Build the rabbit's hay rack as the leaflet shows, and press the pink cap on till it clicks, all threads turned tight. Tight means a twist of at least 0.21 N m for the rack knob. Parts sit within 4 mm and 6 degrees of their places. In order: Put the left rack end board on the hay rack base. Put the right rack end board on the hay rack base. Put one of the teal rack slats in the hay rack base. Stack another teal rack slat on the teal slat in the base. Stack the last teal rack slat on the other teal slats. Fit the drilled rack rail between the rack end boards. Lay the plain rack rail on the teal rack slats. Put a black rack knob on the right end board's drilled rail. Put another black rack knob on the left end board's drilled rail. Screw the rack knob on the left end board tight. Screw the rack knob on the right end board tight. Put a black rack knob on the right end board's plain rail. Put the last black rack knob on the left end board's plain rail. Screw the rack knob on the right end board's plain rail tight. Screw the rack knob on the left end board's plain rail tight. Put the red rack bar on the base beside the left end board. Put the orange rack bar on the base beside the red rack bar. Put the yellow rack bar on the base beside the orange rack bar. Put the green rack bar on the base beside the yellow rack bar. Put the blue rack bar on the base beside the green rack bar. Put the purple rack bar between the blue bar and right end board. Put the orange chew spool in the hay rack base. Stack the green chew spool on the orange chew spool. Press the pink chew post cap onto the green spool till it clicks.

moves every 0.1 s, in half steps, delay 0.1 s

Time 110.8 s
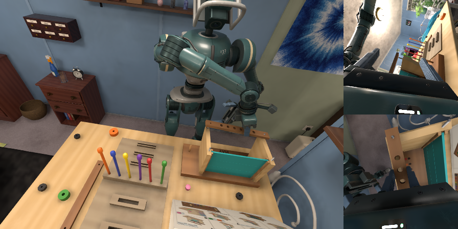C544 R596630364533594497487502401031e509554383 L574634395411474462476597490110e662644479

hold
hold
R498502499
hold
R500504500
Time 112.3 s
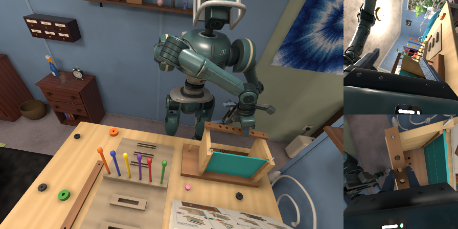C544 R596632364534594497487502401031e509555383 L574634395411474462476597490110e662644479

R500508500499500492500
R498506499499500492500
R500504500
hold
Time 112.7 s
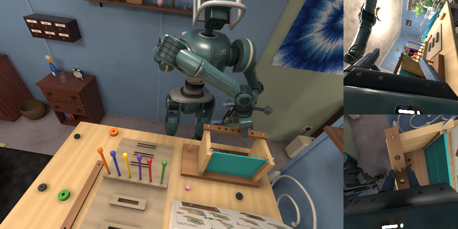C544 R596633364539592496487502401031e506555383 L574634395411474462476597490110e662644479

hold
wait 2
R500502500500500500511
hold
hold
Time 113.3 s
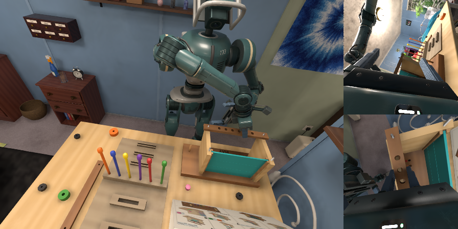C544 R596633364540592496487501401032e506555383 L574634395411474462476597490110e662644479

hold
R500492500
R501480498
R498466499501500498500
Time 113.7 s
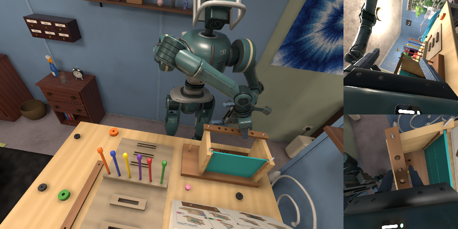C544 R596633364540592496487501401042e506555383 L574634395411474462476597490110e662644479

R496454499501498496500
R480450497501496493500
R457448497500494487500
R434450494502492484500
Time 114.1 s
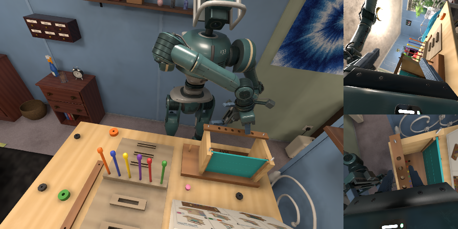C544 R595625364542591497488502401042e501552383 L574634395411474462476597490110e662644479

R413458491504492482500
R402468492502492484500
R397476493501492486500e385526527
R397482493503494487500e392530534
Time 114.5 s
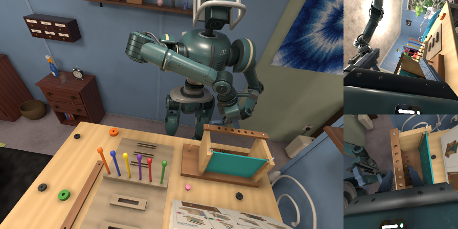C544 R576614362554584501495504400042e476555386 L574634395411474462476597490110e662644479

R397490493503494490500e401534539
R394494493502496491500
R394498493501496493500
R392504492502500494500
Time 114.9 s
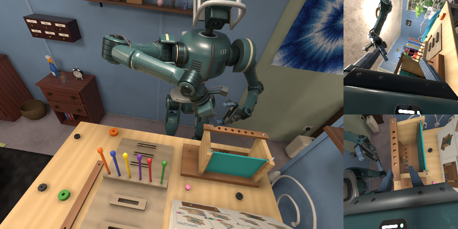C544 R553611360562579504499506400042e453562395 L574634395411474462476597490110e662643479

R393508490502510494500
R393510490502518494500
R393512490501522496500e439532574
R395516489501524496500e449526575
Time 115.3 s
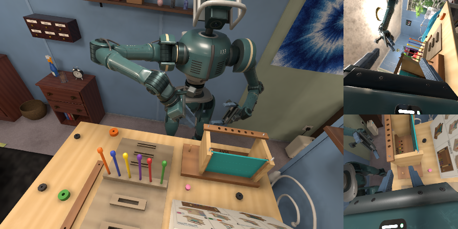C544 R529612358566575501493507400042e437571408 L574634395411474462476597490110e662643479

R395520489501526496500
R395522489502528497500
R396526487502530497500
R397530485501530498500
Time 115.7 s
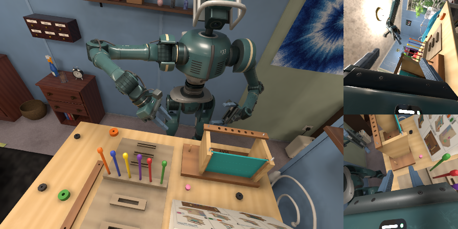C544 R505616356567573488474508404042e427578425 L574634395411474462476597490110e662644479

R393532485503532500500
R396534484503534500500
R397538483504536501500
R400542482503536502500
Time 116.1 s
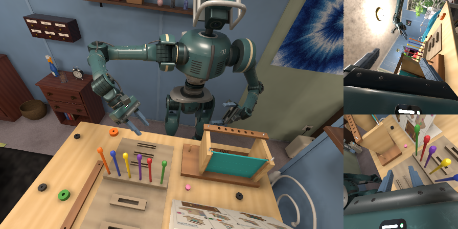C544 R482623353564572473451510413042e422585438 L574634395411474462476597490110e662644479

R398546481503538502500
R399548479503540502500
R400550475502544504500
R404554470501546506500e501508511
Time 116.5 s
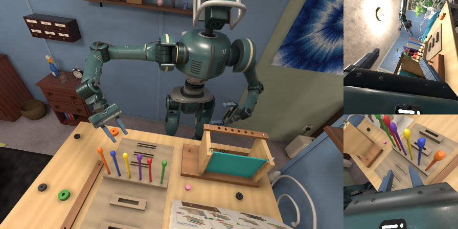C544 R462632349554574459431512429042e421588446 L574634395411474462476597490110e662644479

R408558466502546507500e501504498
R412560459501548508500
R420562453501552508500
R434560445498552509500
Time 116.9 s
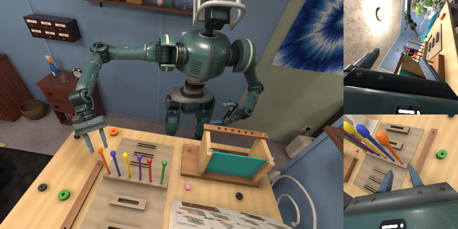C544 R438646341531577443408508462042e421588445 L574634395411474462476597490110e662644479

R448558436498550509500
R467550428498548509500
R488540425499540507500
R503528431498530503500
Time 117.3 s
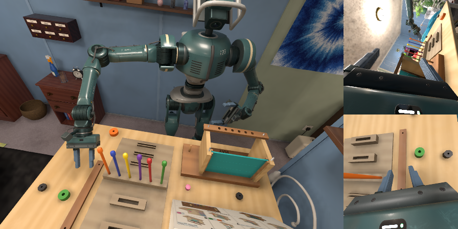C544 R427658330506577437400503495042e424587431 L574634395411474462476597490110e662644479

R510516452498520503500
R510506475499510502500
R505502491
hold
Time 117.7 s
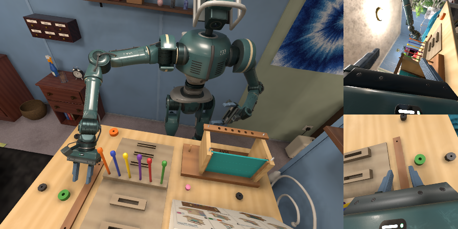C544 R427663317490577437401500515042e429587418 L574634395411474462476597490110e662644479

R501500498
hold
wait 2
R499510494500500500514
R499522489
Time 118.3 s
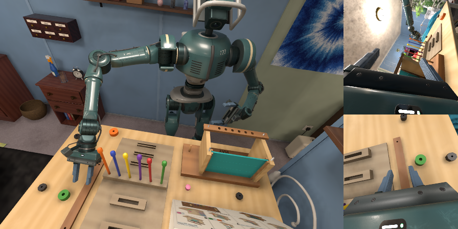C544 R427663316490577436401500515042e429587418 L574634395411474462476597490110e662644479

R498538483
R497548478
R497548475
R499544476
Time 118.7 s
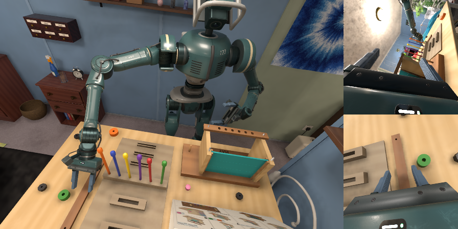C544 R426673312490577437401500515056e433590412 L574634395411474462476597490110e662644479

R498532483
R496522489
R498510493
hold
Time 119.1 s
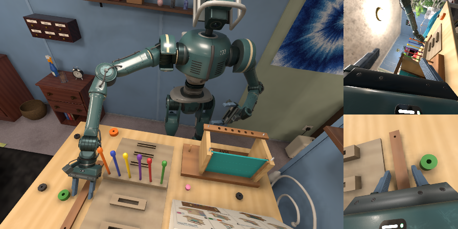C544 R426679309490577436401500515056e438595406 L574634395411474462476597490110e662644479

hold
hold
R500500500500502500460
R500500500500502500460
R500500500500500500460
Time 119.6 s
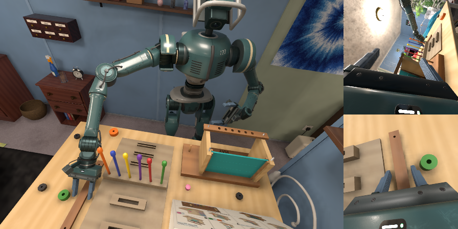C544 R426679309490577437401500516053e438595406 L574634395411474462476597490110e662644479

R500500500500500500460
R500500500500500500465
hold
R500492500
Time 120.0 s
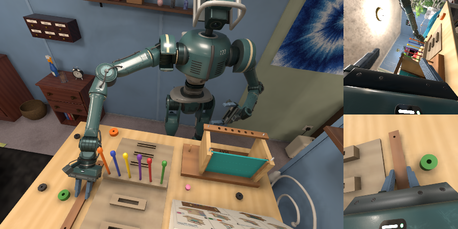C544 R426679308490577436401500516031e438595406 L574634395411474462476597490110e662644479

R500480500
R500462500500492500500
R502442497499480502500
R505422494499468502500
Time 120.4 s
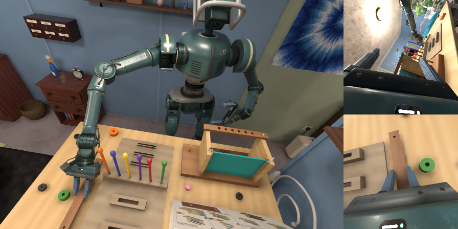C544 R426673308492577436401500512031e436594407 L574634395411474462476597490110e662644479

R511404489497458500500
R518398486496454502500
R528398487496454502500
R540402488496456502500
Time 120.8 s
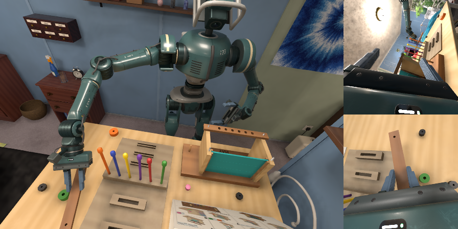C544 R429652306512575435402499480031e432591413 L574634395411474462476597490110e662644479

R549404490496456502500
R560412491498456503500
R571418494498458503500
R581428497499460502500
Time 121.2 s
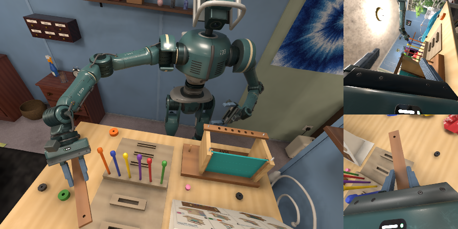C544 R441631304533574441414497449031e434587411 L574634395411474462476597490110e662644479

R590436502499462502500e516476477
R593448504500466503500e516476480
R599456507500468503500e517482478
R602464509500470500500e518484481
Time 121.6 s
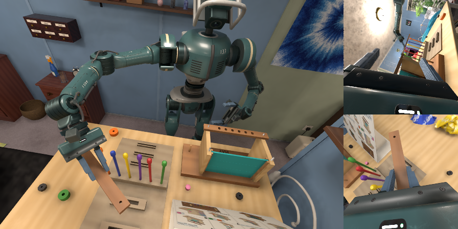C544 R459619304545574451430495429031e437582406 L574634395411474462476597490110e662643479

R604470510500472500500e520486475
R605476511502474501500
R606482514502476501500
R606488514502478501500
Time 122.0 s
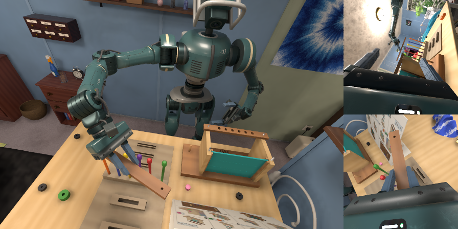C544 R485612307555575463449495414031e441579401 L574634395411474462476597490110e662643479

R606492514500478500500
R604494516500480500500
R605498519502482501500
R608502518502482501500e537490473
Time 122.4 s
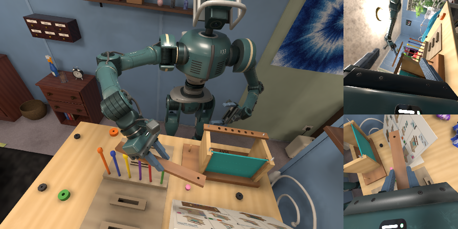C544 R508610310559576473463496407031e447578395 L574634395411474462476597490110e662644479

R606506517503484500500e542490469
R605506519501486498500
R602512522500486500500
R601512521502486501500
